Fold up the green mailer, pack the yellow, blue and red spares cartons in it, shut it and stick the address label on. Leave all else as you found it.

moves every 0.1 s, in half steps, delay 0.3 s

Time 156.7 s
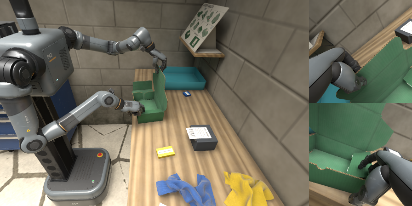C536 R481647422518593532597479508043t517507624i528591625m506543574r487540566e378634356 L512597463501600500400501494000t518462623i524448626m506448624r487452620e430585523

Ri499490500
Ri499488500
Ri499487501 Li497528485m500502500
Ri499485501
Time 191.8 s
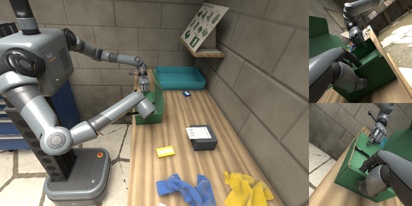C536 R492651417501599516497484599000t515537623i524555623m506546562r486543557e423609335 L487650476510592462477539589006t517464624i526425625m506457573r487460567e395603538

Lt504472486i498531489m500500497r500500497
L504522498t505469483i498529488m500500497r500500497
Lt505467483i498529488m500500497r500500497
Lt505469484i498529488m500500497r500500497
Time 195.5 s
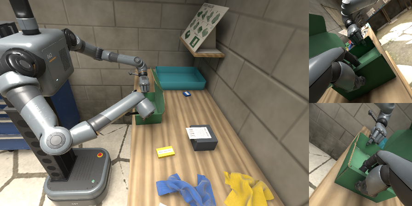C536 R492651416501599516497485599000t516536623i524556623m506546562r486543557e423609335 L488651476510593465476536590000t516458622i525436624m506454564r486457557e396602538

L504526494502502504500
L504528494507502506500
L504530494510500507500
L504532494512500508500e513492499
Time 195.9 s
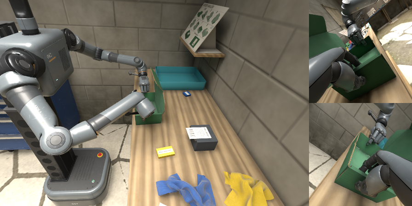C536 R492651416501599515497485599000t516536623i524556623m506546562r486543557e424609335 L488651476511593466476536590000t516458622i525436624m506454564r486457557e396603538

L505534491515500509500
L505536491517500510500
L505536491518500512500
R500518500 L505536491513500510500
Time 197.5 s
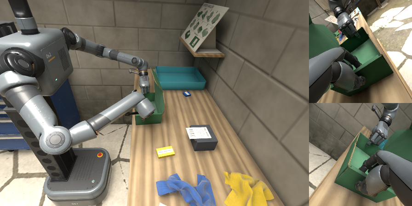C536 R492651416501599515497485599000t515537623i524556623m506546562r486543557e424609335 L488651476506599489475512596000t516458622i525438623m506455561r486457557e402596539

hold
hold
R503514501500496504500t505523490i499483491 L504532498t503479491i499515494
R504512500500494504500t505525490i498482491 L504522498t504478490i499516493
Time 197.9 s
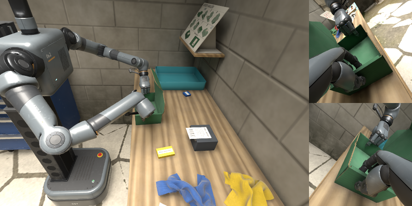C536 R492651416501599516497485599000t515537623i524556623m506546562r486543557e424609335 L488652476504600494475506597000t516458622i525438623m506455560r486457557e404596539

R504508500499494503500t505527489i498480490 L502512499499500507500t504478490
R505506496499494503500 L503502497
R502506475 L502502475499502503500t504478490
R495506454501500502500 L500502452
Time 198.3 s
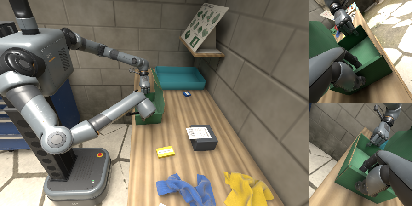C536 R492651416500599516494484599000t515537623i524556623m506546562r486543557e424609336 L488651476503600495475506597000t516458622i525438623m506455561r486457557e404595539

R488506444501504502500 L498502442501504502500
R489506441 L497502440
R490506443499502503500 L498504442499504503500
R491506445499502503500 L501504443499504503500
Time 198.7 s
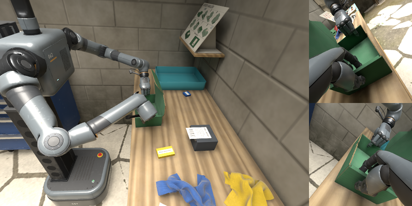C536 R492651410500599515494485599000t515537623i524556623m506546562r486543557e423608333 L488651470502600494476507597000t516457622i525437624m506455562r486457557e405596538

R491506445502504504500 L501504443499504503500
R492506447 L500504445500504500500
R493506464499502503500 L499504463500504500500
L500504485
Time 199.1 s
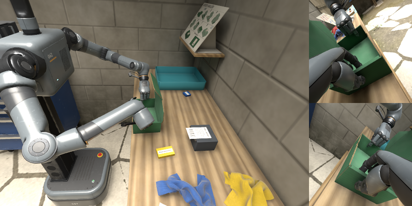C536 R490651397500599515496485599000t515537623i524556623m506546562r486543557e417606326 L488651457502600494478506597000t516457622i525437624m506455562r486457557e410599533

hold
hold
B504500500
B516500500
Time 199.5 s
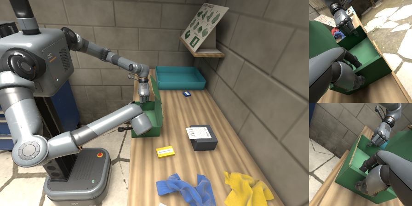C536 R489651391500599515498485599000t515537623i524556623m506546562r486543557e413605322 L487651451502600494480506598000t516457622i525437624m506455562r486457557e412601530

B532500500
B543500499
B547500499
B543500499
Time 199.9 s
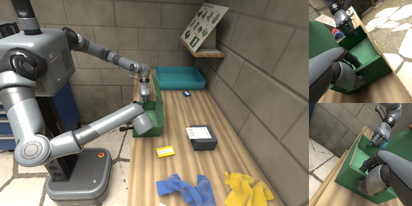C536 R492651391500599515498485599000t516537624i524556623m506546563r486543557e416605322 L491651451502600494480507598000t516456622i525437624m506455562r486457557e415601530

B530500499
B513500499
hold
hold
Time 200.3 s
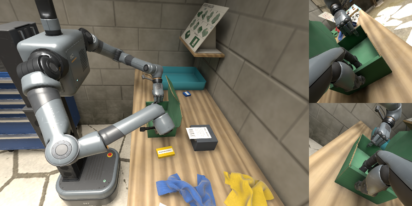C536 R513651392500599515498485599000t515537624i524556623m506546562r486543557e435605324 L512651452502600494480507598000t516456622i525437624m506455562r486457557e434600532

hold
hold
R503502501500500500500 L503502501500500500500
hold
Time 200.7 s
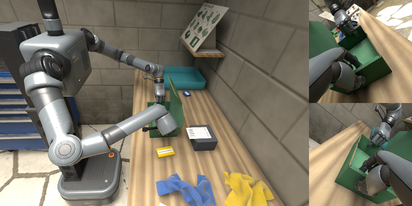C536 R514651392500599515498485599000t515537624i524556623m506546562r486543557e438605324 L513651452502600494480507598000t516456622i525437624m506455562r486457557e438601532

hold
hold
R500500500500500500500 L500500500500500500500
hold
hold
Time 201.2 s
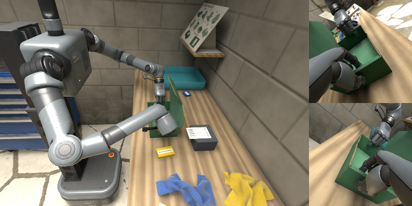C536 R514651392501599515499485599000t515537624i524556623m506546563r486543557e438605324 L513651452503600494480507598000t516456622i525437624m506455562r486457557e438601532

hold
Lt505480491i499519492
Rt502514496i499490496 Lt502490496i499510497
R501502502501498502500t500501500i500499500 L502500499499502503500t499500500i500501500
Rt500499500i500501500 Lt500501500i500499500
R501500502t500499500i500501500 Lt500501500i500499500
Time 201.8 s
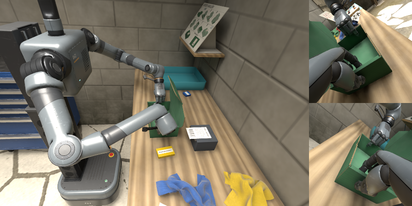C536 R514651392501599515499485599000t516537624i524556623m506546563r486543557e438605324 L513651452503600494480507598000t516456622i525437624m506455562r486457557e437601532

R501500502t500499499i500502499 L502498499t500501500i500498500
R501500502t500498499i500502500 Lt500502500i500498500
Rt501489499i501510501m500500502r500499504 L500498500t501515500i501491500m500501504r500501504
R501498502t502482499i502516501m500499508r500499505 L501498502t501526500i501485501m500502507r500501505
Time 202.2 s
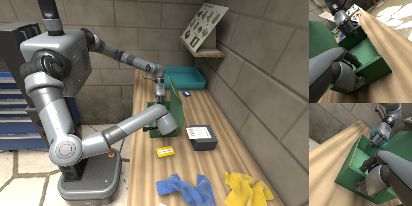C536 R514651392500599515498485599001t515534624i525558624m506545563r486543557e438605324 L513651452502600493481507598000t516459623i525435624m506455563r486457557e438600532

R499478503t501484500i501517501m500499507r500499505 L501478502t501521501i501487501m500502507r500501505
R498444501i501510500m500499510r500499505 L500444500i500494500m500500506r500501505
R501424493500504500500t500497500i500503500m500500506r500499504 L499424507501494502500m500499505r500501504
R504422481499514503500m500500503r500499503 L495424518501486502500i500502500r500501504
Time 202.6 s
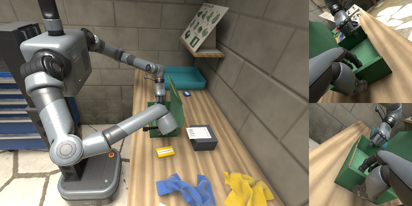C536 R514651393500599515498485599011t516527623i525565624m506545565r487542559e438605324 L513651452502600493481507598008t516468623i526429624m506456566r487458559e438600532

R510442467495524504500r500499502 L494442531501478502500i500503500
R511468460493530503500 L494468540503470503500
R513484455495534502500 L493486544503464503500
R514486452495536502500 L492490547503462503500
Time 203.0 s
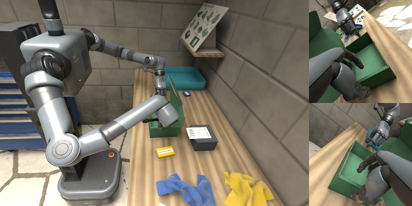C536 R515636391500599515503485599029t517515623i526577624m506544575r487541565e439601321 L513636454502600494475507597029t517484624i527420625m506456574r487459566e438595535

R512488453493536503500 L492490547503464503500
R512488453492536501500 L493490549503464501500
R514488452492536501500 L492492547503464501500
R514490452493536503500 L494490546503464503500
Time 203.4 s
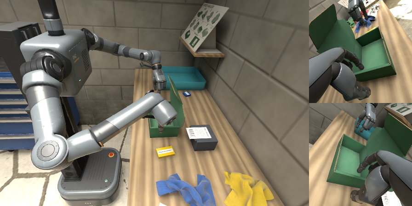C536 R518631381501599510528490596029t517515623i526577625m506544575r487540567e434597315 L512631464501600496451504587028t517484624i526423625m506456574r487460567e430592542

R514490452493536503500 L494490546503464503500
R514488452492536501500 L494490546503464503500
R511490465494528501500 L495492537503472501500
R504496485
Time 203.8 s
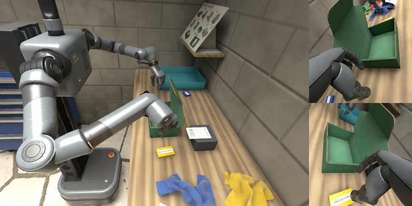C536 R520628370501600504553496584029t517515623i526577625m506544575r487540567e429593311 L510629475501600498429502570028t517484624i526423625m506456574r487460567e422589547

hold
R502500499500500500500
R500500500
hold
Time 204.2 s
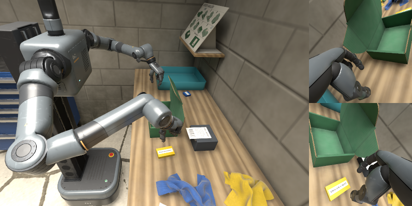C536 R522626363500600500569500573029t517515623i526577625m506544575r487540567e427591309 L509627482500600499417500555028t517484624i526423625m506456574r487460567e417586550

hold
R496498500 L498498501
L497498499
hold
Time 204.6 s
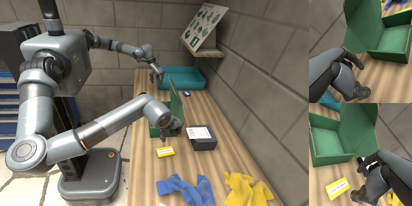C536 R523627363500600500569500572029t517515623i526577625m506544575r487540567e426591309 L509627482500600500417500556028t517484624i526423625m506456574r487460567e417587550

hold
hold
Lt500501500i500498501m500500502
Lt500508501i501491502m500498514r500501506
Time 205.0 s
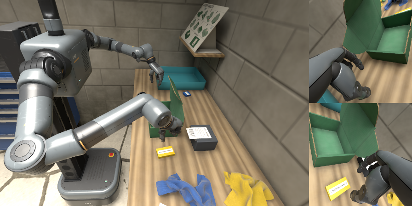C536 R522626363500600500569500573029t517515623i526577625m506544575r487540567e426590309 L509627482500600500417500556028t517484624i526423625m506456574r487460567e417586550

Lt500518501i502481501m500484535r500497528
Lt500524499i502480499m500455545r498468550
Lt500520497i502482497m500447532r496441545
Lm500456512r495445523
Lm500477501r497469504
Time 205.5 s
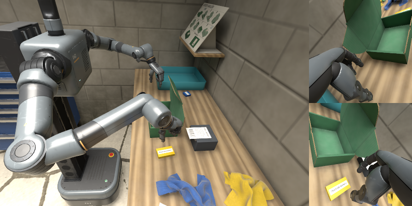C536 R522626363500600500569500573029t517515623i526577625m506544575r487540567e426590309 L509627482500600500417500556053t516498625i528407627m506448602r487460587e417586550

Lm500490500r499484498
Lm500496500
hold
Ri500501501
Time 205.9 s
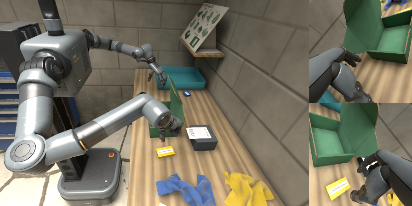C536 R522626363500600500569500573029t517515623i526577625m506544575r487540567e426590309 L509627482500600500417500556096t516513622i529394624m506395625r483400623e417586550

Rt500497501i500505501m500500505r500500502
Rt500488502i501512502m500504522r500499516
Rt500479500i502521500m500526542r500514541
Rt500477498i502520498m500551542r497544551
Ri501515497m500557524r495559535
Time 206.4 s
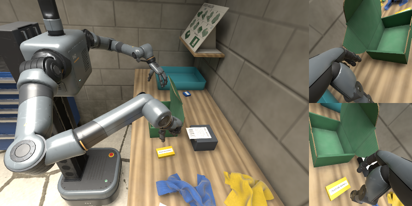C536 R522626363500600500569500573030t517514623i526579625m506544576r487540567e426590309 L509627482500600500417500556096t516513622i529394623m506393625r482393621e417586550

Rm500531506r496550511
Rm500517499r498524500
Rm500507499r499512498
hold
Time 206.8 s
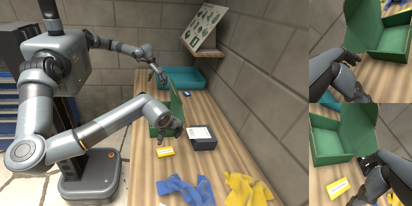C536 R522626363500600500569500573090t516490623i529603624m506591626r485579622e426590309 L509627482500600500417500556096t516513622i529394623m506393625r482393621e417586550

hold
hold
hold
hold
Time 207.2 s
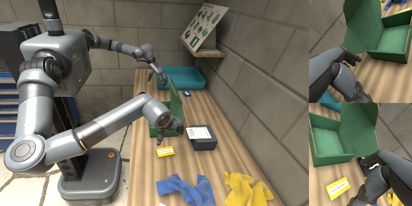C536 R522626363500600500569500573096t516488622i529606624m506607625r482606621e426590309 L509627482500600500417500556096t516513622i529394623m506393625r482393621e417586550

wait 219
R499506503500486500500t500508502i500498501m500498500r500498500
R500514504500470500500t500510502i499493501m500492500r501492500
R501516506500464500500t500505501i499495501m500499500r501494500
R500516504500462500500t500508501i500498501m500499500r500495500
R500516504500464500500t500501500i500499500m500498500
R500516504500464500500t500501500i500495500m500495500r500496500
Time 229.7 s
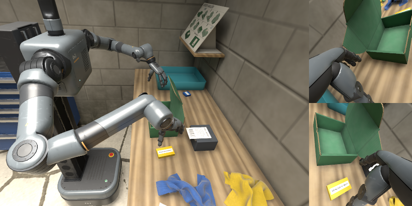C536 R522628363500600500560500580093t516494624i529602625m506604625r482604621e428591310 L509627482500600500417500556096t516513622i529394623m506393625r482393621e417586550

R500516504500464500500i500496499m500495500
R501516506500464500500t500499500i500499500m500499500
R500516504500464500500t500506500i500499500m500498500
R500518504500464500500t501500500i500499500m500498500
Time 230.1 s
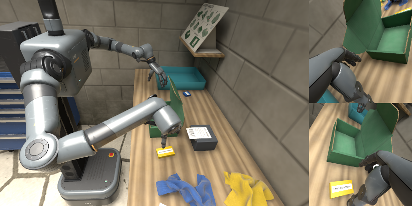C536 R522632364500600500536500593084t516498624i528598625m506601625r483598621e433592312 L509627482500600500417500556096t516513622i529394623m506393625r482393621e417586550

R500518504500464500500t500502500i500497500
R498516505498466501500t500497500i500501500m500498500
R500518504498466501500i500501500m500499500
R501528506500466500500
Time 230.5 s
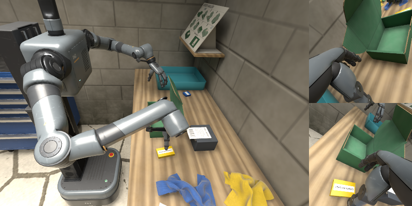C536 R522635365500600500508500600079t517501624i528595625m506598625r483596621e439594316 L509627482500600500417500556096t516513622i529394623m506393625r482393621e417586550

R500556504500474500500
R499574503500484500500
R498552501500492500500
R500518500
